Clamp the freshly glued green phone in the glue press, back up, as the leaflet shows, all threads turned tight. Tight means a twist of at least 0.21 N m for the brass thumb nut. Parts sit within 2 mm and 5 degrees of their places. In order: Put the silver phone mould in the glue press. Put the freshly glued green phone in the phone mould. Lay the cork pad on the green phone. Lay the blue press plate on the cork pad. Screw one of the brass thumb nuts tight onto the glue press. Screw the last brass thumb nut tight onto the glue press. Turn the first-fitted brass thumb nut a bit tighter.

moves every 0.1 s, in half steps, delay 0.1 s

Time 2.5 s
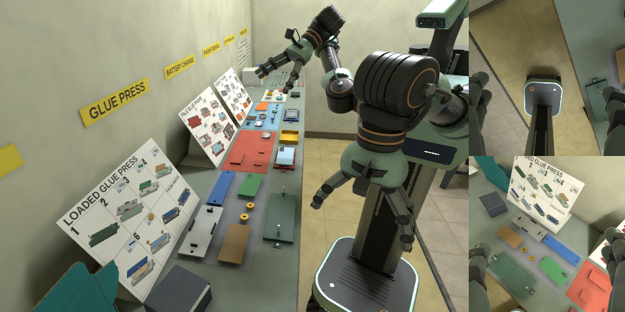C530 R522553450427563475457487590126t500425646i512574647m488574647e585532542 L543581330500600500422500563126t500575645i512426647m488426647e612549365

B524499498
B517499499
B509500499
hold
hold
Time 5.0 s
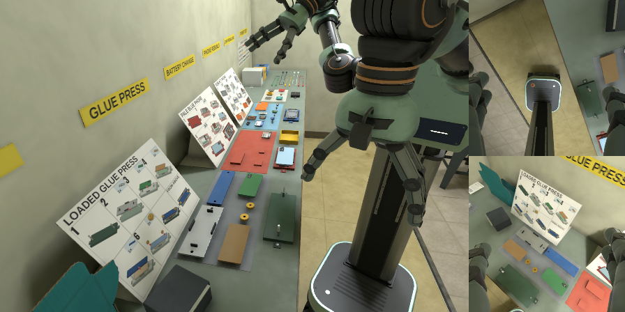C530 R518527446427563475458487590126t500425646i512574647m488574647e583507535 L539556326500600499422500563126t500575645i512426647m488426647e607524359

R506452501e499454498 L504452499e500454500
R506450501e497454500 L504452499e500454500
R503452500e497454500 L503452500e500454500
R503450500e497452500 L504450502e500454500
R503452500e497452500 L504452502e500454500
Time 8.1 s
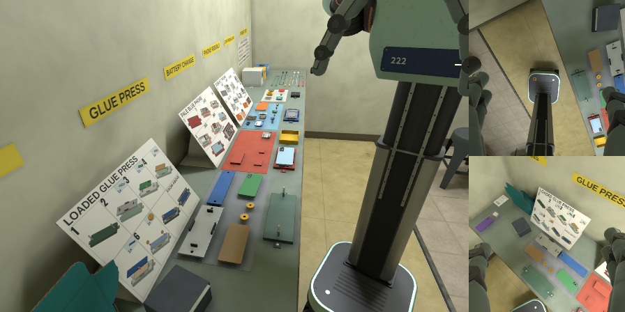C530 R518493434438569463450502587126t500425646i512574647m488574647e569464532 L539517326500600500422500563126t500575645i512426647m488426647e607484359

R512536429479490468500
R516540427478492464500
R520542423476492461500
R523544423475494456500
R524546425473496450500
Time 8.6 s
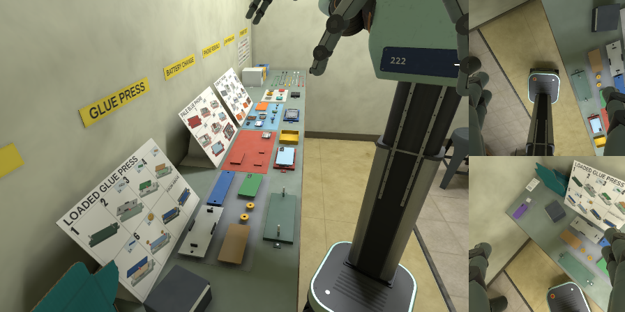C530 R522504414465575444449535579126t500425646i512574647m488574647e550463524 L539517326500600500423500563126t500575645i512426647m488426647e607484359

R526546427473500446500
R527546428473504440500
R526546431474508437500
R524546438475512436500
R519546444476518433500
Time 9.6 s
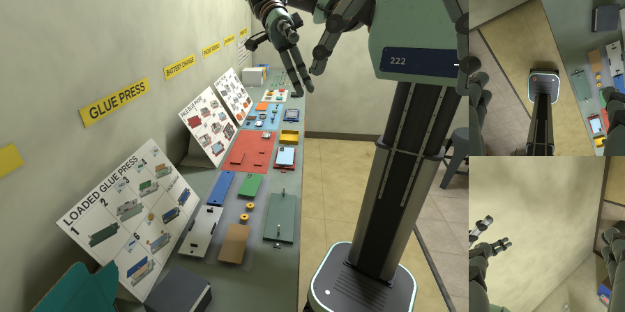C530 R529530381522544413545575549126t500425646i512574647m488574647e517494511 L539517326500600500422500563126t500575645i512426647m488426647e607484359

R475564489489538431500
R470568500490540435500
R467572509493540440500
R466576518495540442500
R466578525497540445500
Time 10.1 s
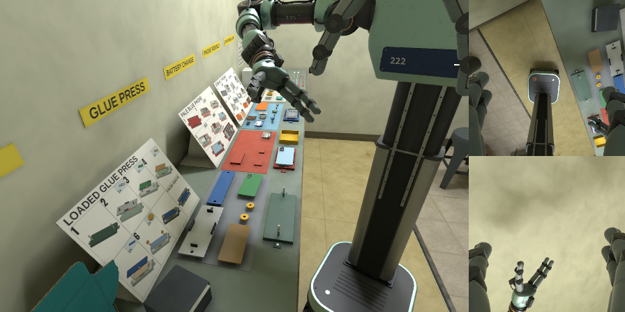C530 R520548380510524403592534518126t500425646i512574647m488574647e518516514 L539516326500600500423500563126t500575645i512426647m488426647e607484359

R469578532498540450500e524554522
R471578538500538456500e525544521
R475576543500536460500e527538523
R477572547500534463500e527532520
R482564546501532467500e527526520
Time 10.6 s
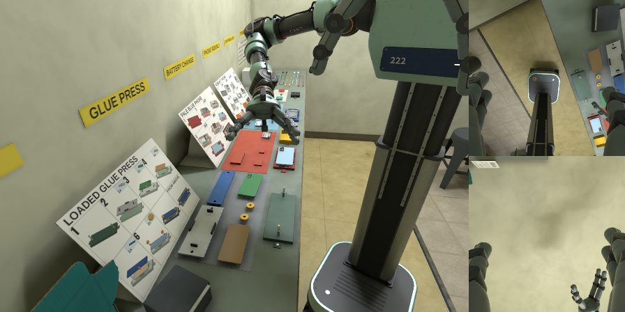C530 R510570389485523404598492483126t500425646i512574647m488574647e525530520 L539516326500600500423500563126t500575645i512426647m488426647e607484359

R486558542503528473500e523520518
R491550539502524479500
R494542536501520482500
R497530530502514486500
R498520521501510492500
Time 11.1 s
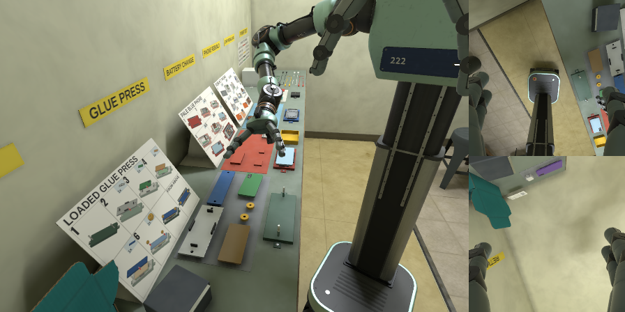C530 R507584399470528409588471462126t500425646i512574647m488574647e531534524 L539516326500600500423500563126t500575645i512426647m488426647e607484359

R501510512499506496500
hold
hold
R503496500
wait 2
R504494502
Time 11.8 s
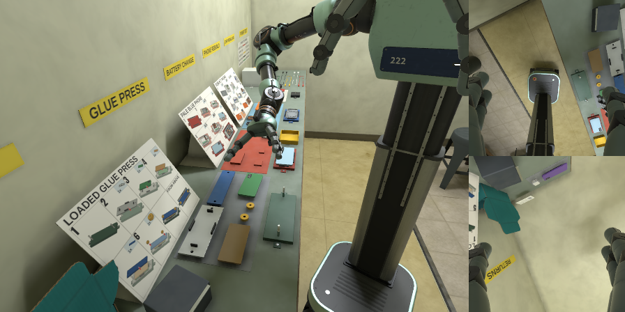C530 R506586401467529410585469459126t500425646i512574647m488574647e532535525 L539517326500600500422500563126t500575645i512426647m488426647e607484359

hold
R506494501
hold
R504496502
R502498503500502497500t500504500i500496500m500496500
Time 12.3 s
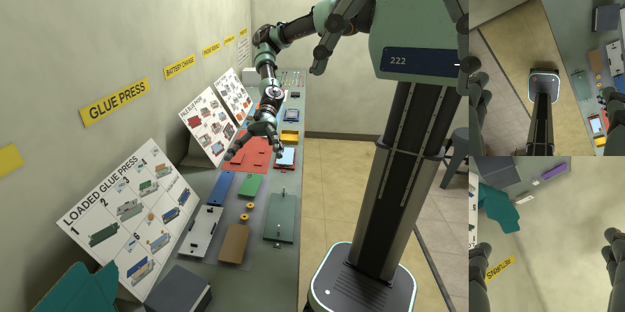C530 R506586401467529410585469459126t500425646i512574647m488574647e531533524 L539517326500600500423500563126t500575645i512426647m488426647e607484359

R496506508499510488500t500512500i500488500m500488500
R488514511495520476500i500489500m500489500
R482522516492528466500t500510499i500490499m500490499
R477526519489534458500t500500501i500499500m500499500
R475528521489538454500t500510502i500491501m500491501
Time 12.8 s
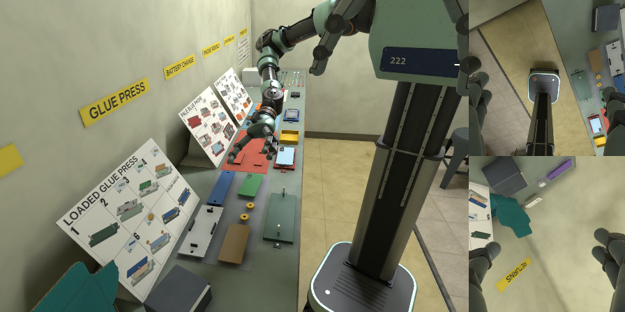C530 R503590403459533415570451448104t500439646i512560647m488560647e538541526 L539517326500600500423500563126t500575645i512426647m488426647e607484359

R474530519490540453500t500500499i500498500m500498500
R473534517490540453500t500501499
R472534516490540453500t500501500i500498500m500498500
R471534514490540453500t500514501i500489501m500489501
R471534511491540454500t500500499i500501500m500501500
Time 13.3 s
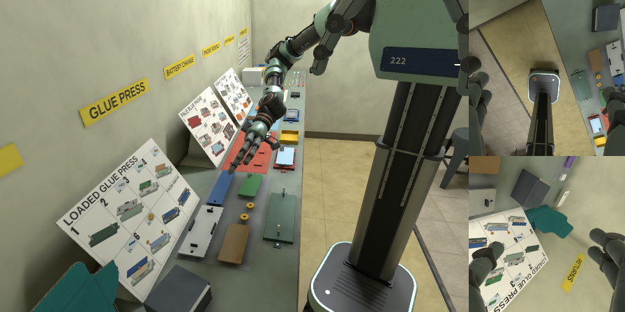C530 R495599408448546428520425437097t500442646i512556647m488556647e545553524 L539517326500600500423500563126t500575645i512426647m488426647e607484359

R470538510490542453500
R469538508490542453500t500493499
R468538506491540454500i500503499m500503499
R466540505491540454500
R466542505491540454500
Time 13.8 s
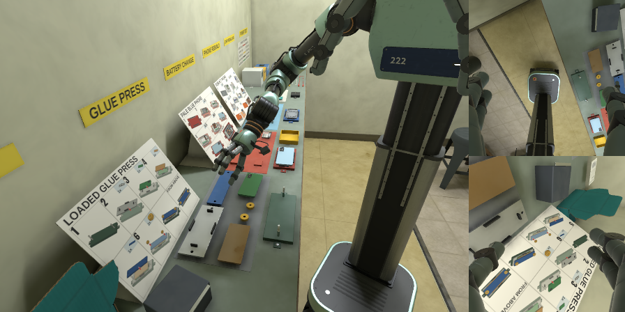C530 R485611410447563443465423447100t500441646i512557647m488557647e548564515 L539517326500600500422500563126t500575645i512426647m488426647e607484359

R465542503493542453500
R467540502494542455500
R468540501494542455500
R467540499494542455500
R467540499493540453500
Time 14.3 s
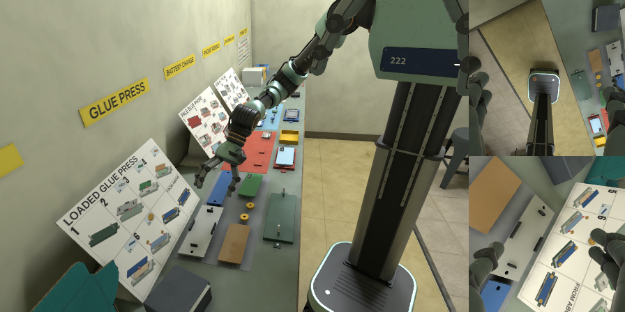C530 R476623411459580457420445475100t500441646i512558647m488558647e544572501 L539517326500600500423500563126t500575645i512426647m488426647e607484359

R469540498494540455500
R469542498496540454500
R470542497496540454500
R470538497495538456500
R478530497497532465500
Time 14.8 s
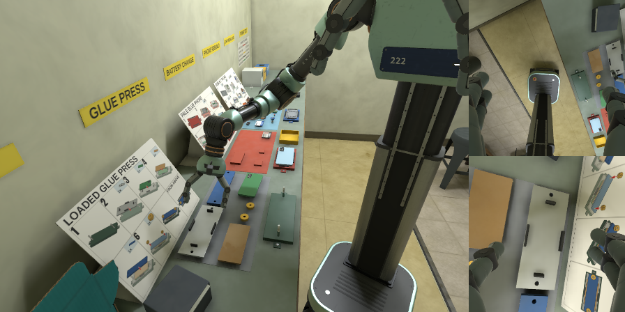C530 R467636410484592463402488514100t500441646i512558647m488558646e537574483 L539516326500600500423500563126t500575645i512426647m488426647e607484359

R484520499498522477500
R493510500499512488500
hold
R503496500500500500500
hold
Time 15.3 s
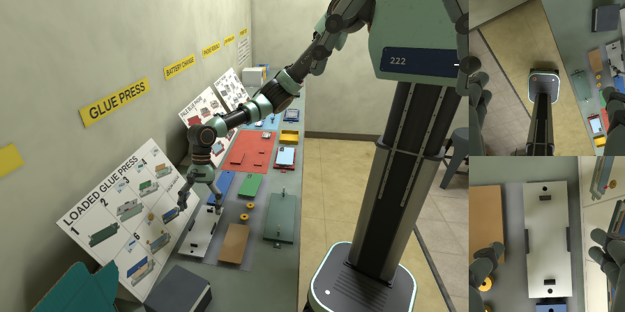C530 R464640410491593464403500525100t500441646i512558647m488558646e534573478 L539516326500600500423500563126t500575645i512426647m488426647e607484359

R503496500
R503502500t500505500i500496500m500495500
R502522499503500500500t500506500i500497500m500497500
R502544499504500499500t500513500i500491501m500492501
R503560498504500499500t500501500i500497500m500497500
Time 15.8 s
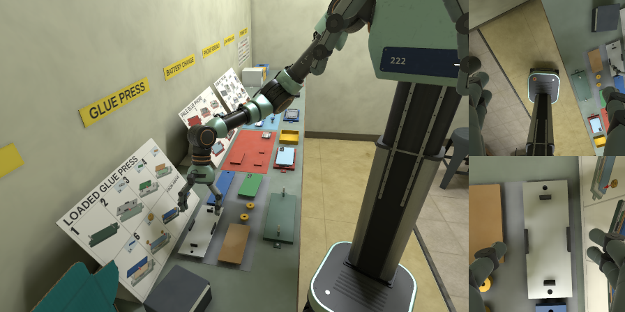C530 R464643410491593465403500524092t500446646i512555646m488555646e534573474 L539516326500600500423500563126t500575645i512426647m488426647e607484359

R502562496504500499500t500507501i500492501m500491501
R502552499t500496500i500499500m500499500
R503536500i500502500m500503500
R504520502
hold
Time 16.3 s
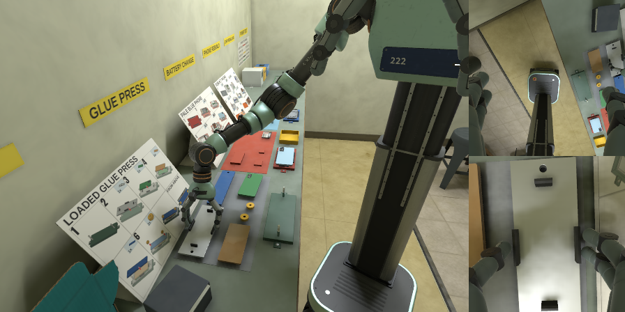C530 R464657409492594467403500524088t500447646i512551647m488552647e534574466 L539517325500600500422500563126t500575645i512426647m488426647e607484359

hold
Rt500506500i500497500m500497500
Rt500513500i500489500m500489500
hold
Rt500497500i500501500m500501500
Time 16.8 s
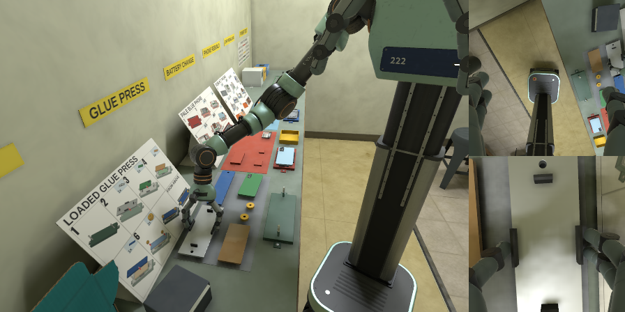C530 R464657409492594467403500524080t500451646i512547647m488548647e534574466 L539516326500600500423500563126t500575645i512426647m488426647e607484359

Rt500509500i500494500m500494500
Rt500523497i500484499m500484499
Rt500532494i500477497m500477497
Rm500478498
Rt500533493i500473496m500474497
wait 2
R503472500
R503448500
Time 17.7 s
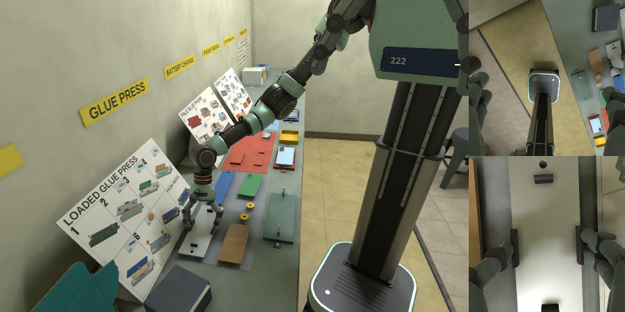C530 R464656409492594467403500524076t500454646i512546647m488546647e534574467 L539517325500600500422500563126t500575645i512426647m488426647e607484359

R511428502
R526422505
R553434511
R579452514500500500500
R596476516502500499500
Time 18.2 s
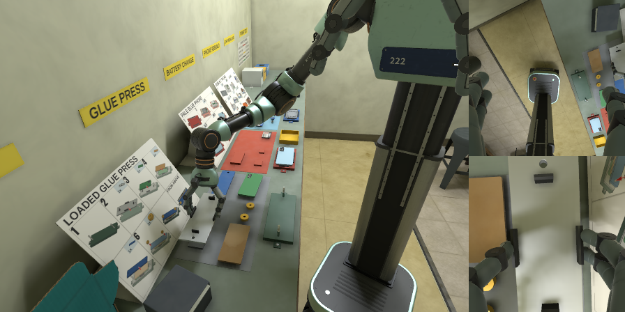C530 R474640411491594467403500525076t500454646i512546647m488546647e539575483 L539516326500600500423500563126t500575645i512426647m488426647e607484359

R599488517
R602496517
R602496517502500499500
R599496517
R596498516
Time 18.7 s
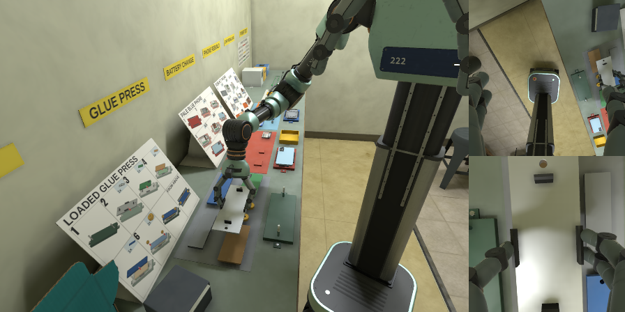C530 R500639416491595469403499525076t500454646i512546647m488546647e551577498 L539517326500600500422500563126t500575645i512426647m488426647e607484359

R575498512500498500500
R553496508
R528496504502500499500
hold
hold
